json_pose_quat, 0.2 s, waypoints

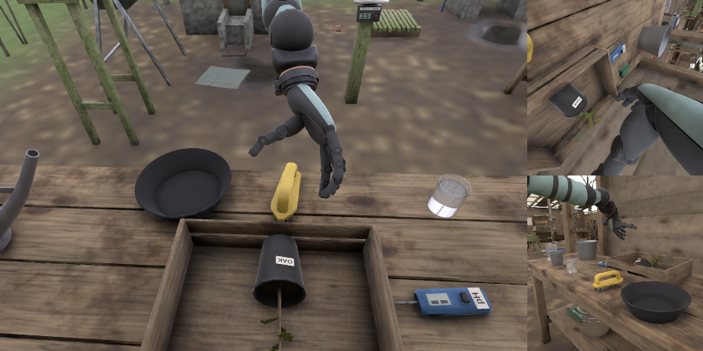R 766 59 259, 76 -46 -47, 30 88 -37, 96, tips 15 -20 118, 27 114 120, 5 114 121, -17 114 117, -41 109 98. Base. Camera 1127 55 624, -69 -7 -72, -7 100 -4
{"arm": {"position": [0.766, 0.059, 0.259], "rotation": [0.457, 0.047, 0.855, -0.242], "gripper": 0.096, "thumb": [0.015, -0.020, 0.118], "index": [0.027, 0.114, 0.120], "middle": [0.005, 0.114, 0.121], "ring": [-0.017, 0.114, 0.117], "little": [-0.041, 0.109, 0.098]}, "base": [0.000, 0.000, 0.000]}

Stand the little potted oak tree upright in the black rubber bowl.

{"arm": {"position": [0.805, 0.061, 0.267], "rotation": [0.446, -0.041, 0.856, -0.257], "thumb": [0.015, -0.020, 0.119]}}
